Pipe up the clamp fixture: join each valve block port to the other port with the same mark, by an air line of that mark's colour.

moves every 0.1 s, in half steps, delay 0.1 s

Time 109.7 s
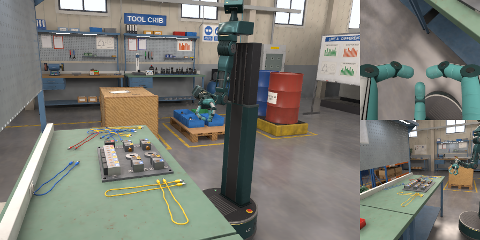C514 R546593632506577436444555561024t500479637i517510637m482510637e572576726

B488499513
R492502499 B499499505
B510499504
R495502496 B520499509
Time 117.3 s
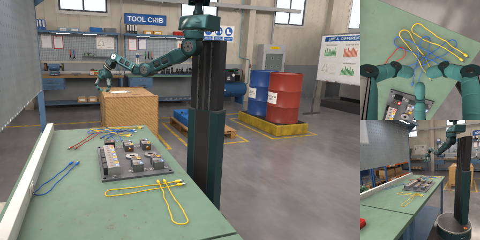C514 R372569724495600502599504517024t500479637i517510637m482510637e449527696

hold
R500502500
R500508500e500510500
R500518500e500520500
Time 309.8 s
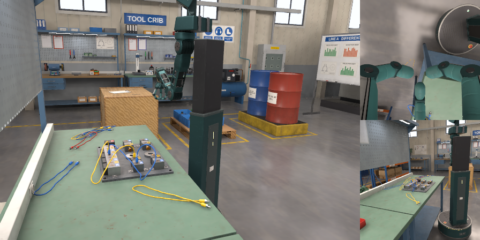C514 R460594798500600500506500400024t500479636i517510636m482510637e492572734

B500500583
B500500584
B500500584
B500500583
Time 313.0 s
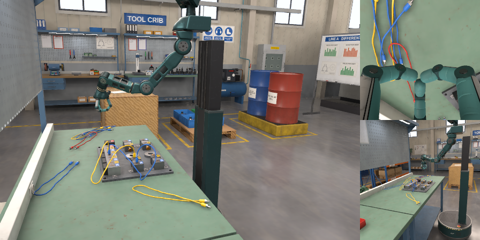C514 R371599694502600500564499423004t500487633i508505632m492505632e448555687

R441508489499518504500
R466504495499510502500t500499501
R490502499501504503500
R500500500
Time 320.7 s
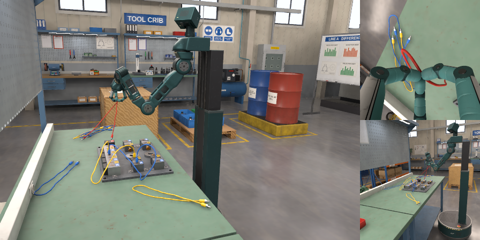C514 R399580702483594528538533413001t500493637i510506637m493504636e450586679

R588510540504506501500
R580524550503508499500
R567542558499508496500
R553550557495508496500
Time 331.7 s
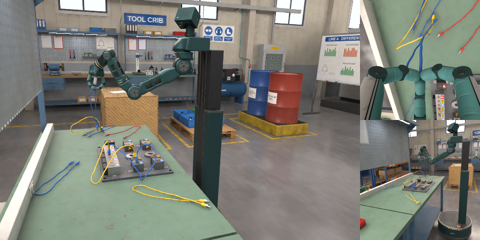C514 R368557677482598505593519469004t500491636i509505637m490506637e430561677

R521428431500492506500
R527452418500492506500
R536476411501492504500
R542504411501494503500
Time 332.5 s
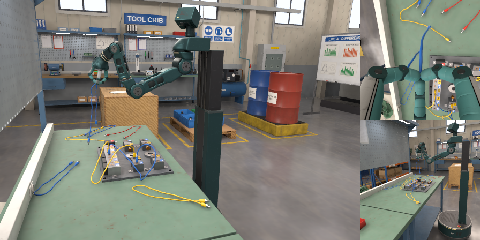C514 R381547648475597504594525478003t500491636i509505637m491505637e435556655

hold
hold
hold
R503500499
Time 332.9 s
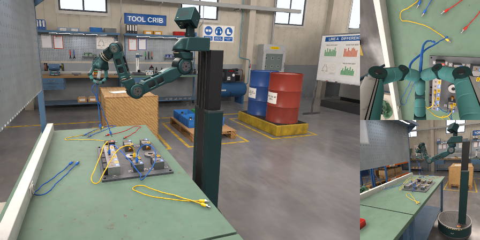C514 R381547648475597504594525479003t500491636i509505637m491505637e435556655

R501500498
hold
hold
hold
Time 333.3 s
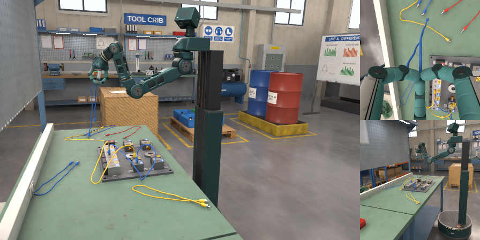C514 R381547648475597504594525479003t500491636i509505637m491505637e435556655

hold
hold
hold
hold
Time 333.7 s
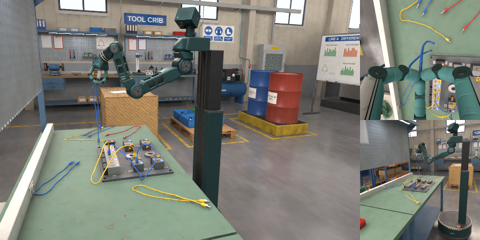C514 R381547648475597504594525479003t500491636i509505637m491505637e435556655

hold
hold
hold
hold
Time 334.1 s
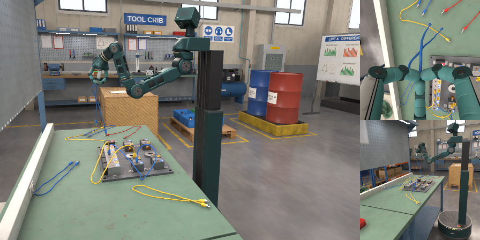C514 R381547648475597504594525479003t500491636i509505637m491505637e435556655

hold
hold
hold
hold
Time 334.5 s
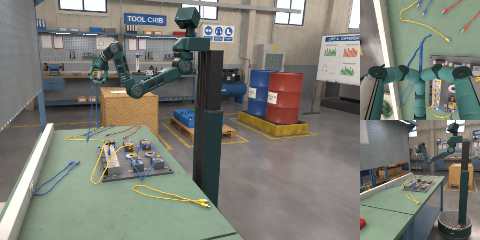C514 R381547648475597504594525479003t500491636i509505637m491505637e435556655

hold
hold
hold
hold
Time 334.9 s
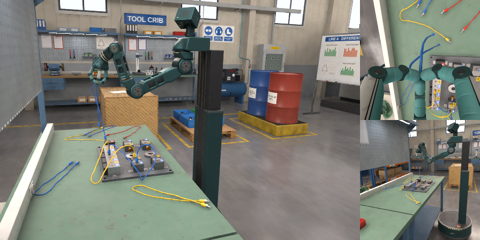C514 R381547648475597504594525479003t500491636i509505637m491505637e435556655

hold
hold
hold
hold
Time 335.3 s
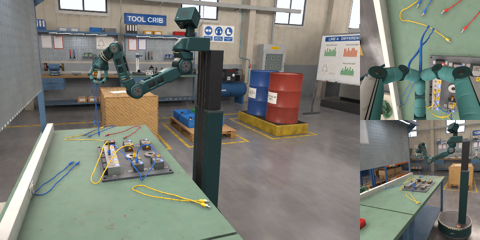C514 R381547648475597504594525479003t500491636i509505637m491505637e435556655

hold
hold
hold
hold
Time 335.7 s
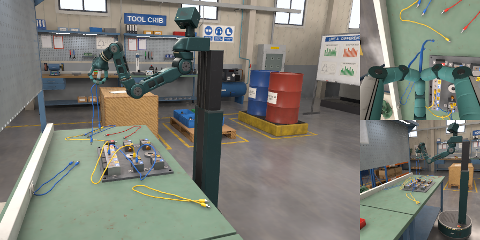C514 R381547648475597504594525479003t500491636i509505637m491505637e435556655

hold
hold
hold
hold
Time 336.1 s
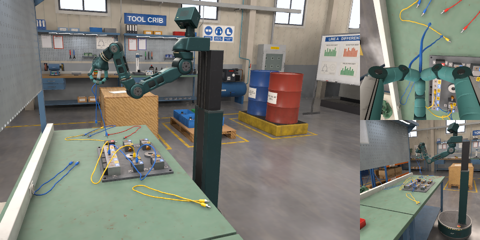C514 R381547648475597504594525479003t500491636i509505637m491505637e435556655

hold
hold
hold
hold
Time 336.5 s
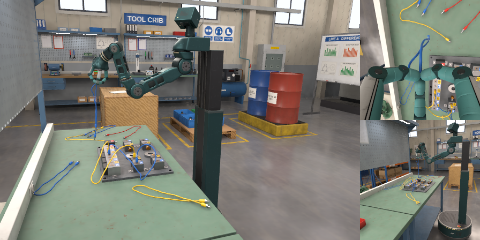C514 R381547648475597504594525479003t500491636i509505637m491505637e435556655

hold
hold
hold
hold
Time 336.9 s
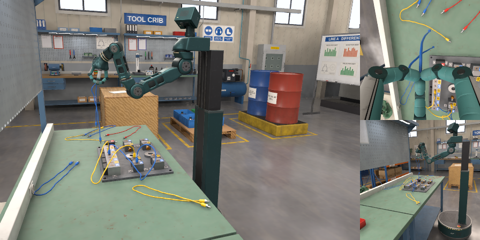C514 R381547648475597504594525479003t500491636i509505637m491505637e435556655

hold
hold
hold
hold
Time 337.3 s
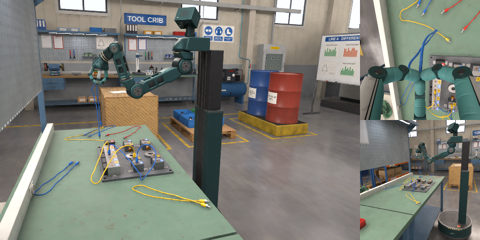C514 R381547648475597504594525479003t500491636i509505637m491505637e435556655

hold
hold
hold
hold
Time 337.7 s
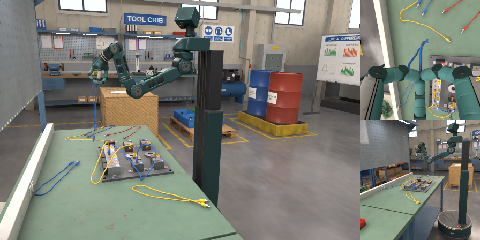C514 R381547648475597504594525479003t500491636i509505637m491505637e435556655

hold
hold
hold
hold
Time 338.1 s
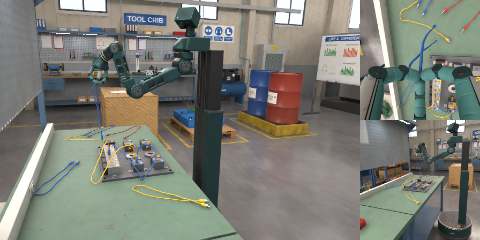C514 R381547648475597504594525479003t500491636i509505637m491505637e435556655

hold
hold
hold
hold
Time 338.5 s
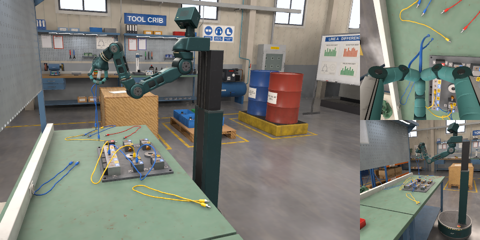C514 R381547648475597504594525479003t500491636i509505637m491505637e435556655

hold
hold
hold
R489502482500498500500
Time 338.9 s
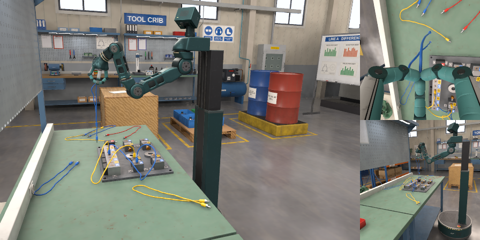C514 R381547648475597504594525479003t500491636i509505637m491505637e435556655

R475506462499496502500
R457516446499494502500
R442528441499494502500
R434544464497494501500
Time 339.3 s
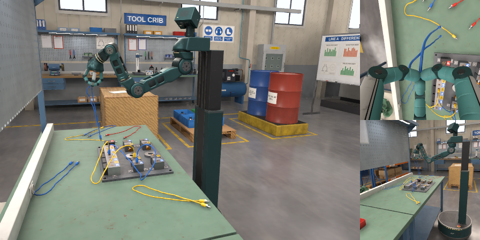C514 R374550639475597503595525482003t500491636i509505637m491505637e436554653

R435554498497494501500
R452554543498494499500
R477550577498494499500
R506548584
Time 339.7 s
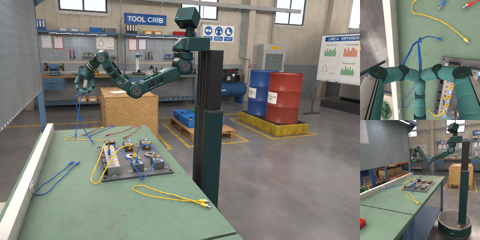C514 R362561641476597501596524486003t500491636i509505637m491505637e434556657

R532550576500496500500
R554554554501496496500
R568558535502496494500
R577560521502496494500
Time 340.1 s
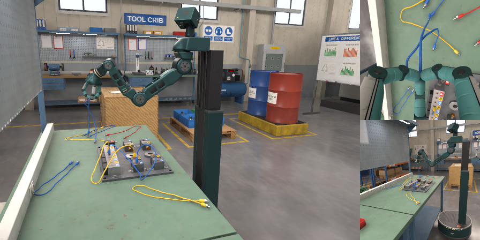C514 R370572656477597500597523489003t500491636i509505637m491505637e438570668

R582560514500494494500
R582560508500494494500
R580560505500496494500
R581560504500496494500
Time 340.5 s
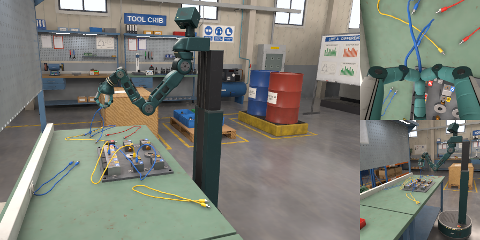C514 R388586659480598499598520493003t500491636i509505637m491505637e451584672

R581558504500494494500
R583558504502494494500
R583558504502494494500
R581560504501494492500
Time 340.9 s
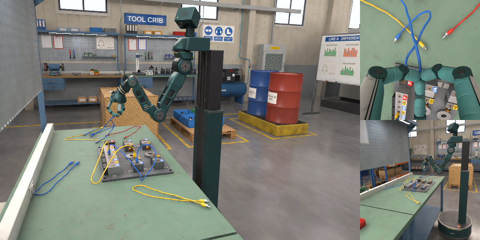C514 R406599660484599499599516497003t500491636i509505637m491505637e467596676

R577562504501494492500
R575568504500494494500
R570572504500494494500
R564576504498494493500
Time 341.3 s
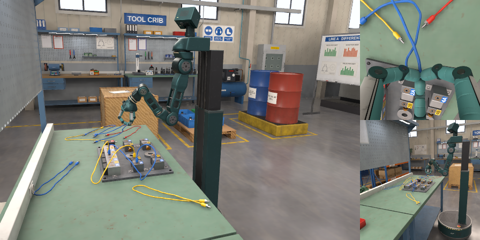C514 R423613661489599499599511502003t500491636i509505637m491505637e486604683

R558580504498494493500
R549586504500494494500
R541588503500496494500
R527570502499496496500
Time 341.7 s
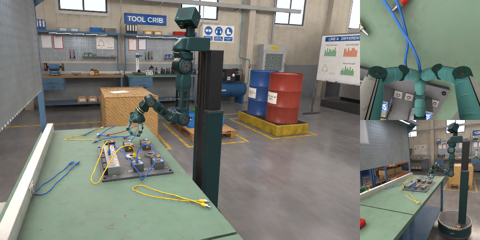C514 R435631663494600498600506506003t500491636i509505637m491505637e505606693

R512542502
R504520501
hold
hold
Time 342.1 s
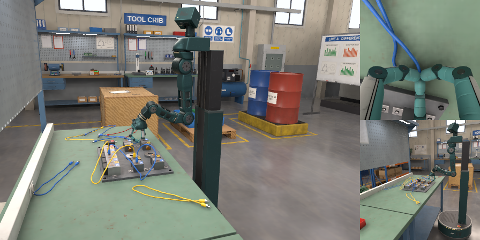C514 R438640663495600498600505507003t500491636i509505637m491505637e512605697

hold
hold
R497500501
hold
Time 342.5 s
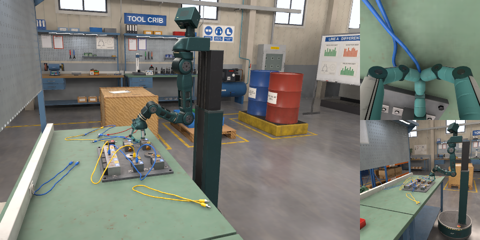C514 R438640663495600498600505507003t500491636i509505637m491505637e512605697

hold
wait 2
Rt500504497i494497495m506496494
Rt500497499i501500498m500500497
Rt500490500i507504500m494504499
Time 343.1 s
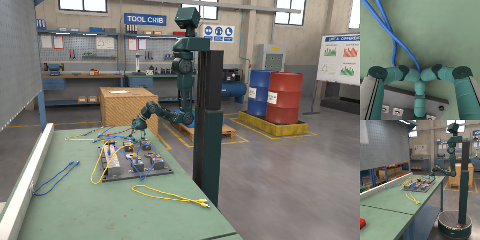C514 R438640663495600498600505507003t500491636i509505636m491505637e512605697

Rt500489501i509505501m491505500
Rt500491501i508505501
Rt500496500
Ri501501500
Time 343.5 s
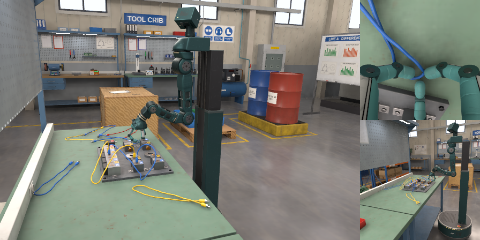C514 R438640663495600498600505507021t500481637i516509637m484509636e512605697

R500500500
R497482501499506497500
R494452500494514494500m498501501
R483442501486526491500m499500500
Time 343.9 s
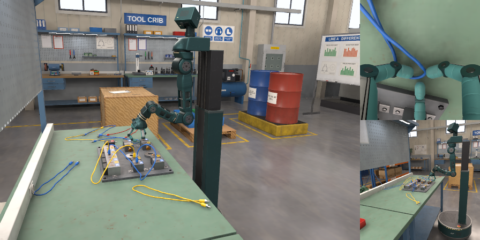C514 R438638663496600497600504506024t500479636i518510637m483510636e511606696

R470452503480538485500
R463468505477544482500
R460480506477546482500
R462486506477546482500
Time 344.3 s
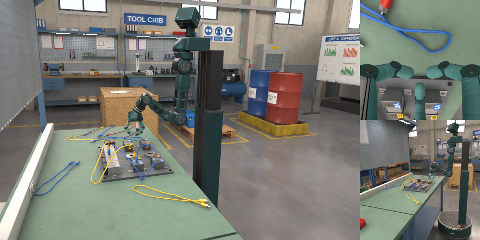C514 R432628663503599483598493480025t500479636i518510637m482510636e499606690

R465490505476546484500
R465494505476548484500
R465498505476546484500
R467498504476546484500
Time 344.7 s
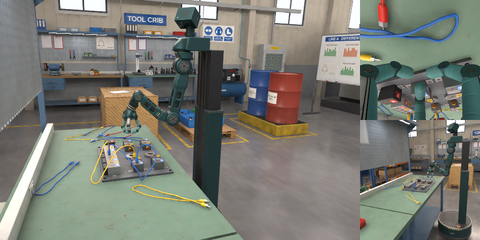C514 R424625664507593463583474450025t500479636i518510637m482510636e488604688

R469500505477546482500
R469500505477546482500
R470502503476546484500
R470502503478546484500
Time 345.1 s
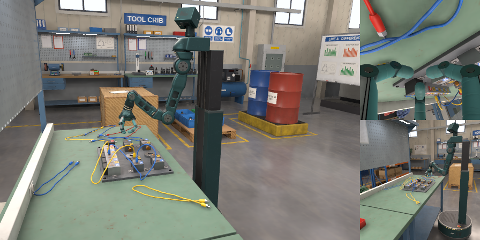C514 R417625664503583445556453432025t500479636i518510637m482510636e481603690

R470502503478548484500
R470504503477548482500
R469504505477546482500
R469502505476546484500
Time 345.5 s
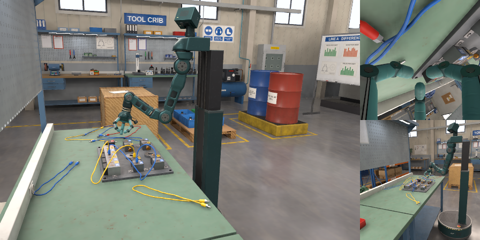C514 R410625664491573432522435427025t500479636i518510637m482510636e478602692

R469502505476548484500
R470502503478548482500
R468504502479546480500
R468504502479546480500
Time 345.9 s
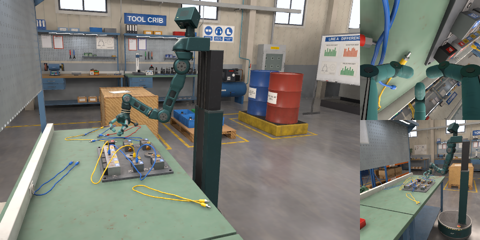C514 R402626665474562426488422438025t500479636i518510637m482510636e476601693

R468504502480548479500
R468504500480548479500
R468502500480546479500
R468502502480546477500
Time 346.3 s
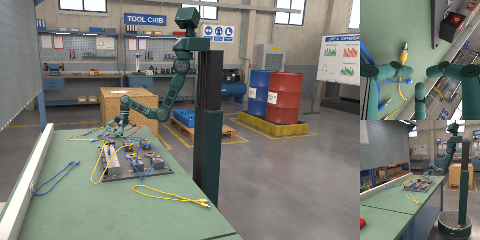C514 R395626665458557429456419461025t500479636i518510637m482510636e474600694

R468502502481546475500
R468504502482546471500
R466504501485544470500
R462504500487542468500
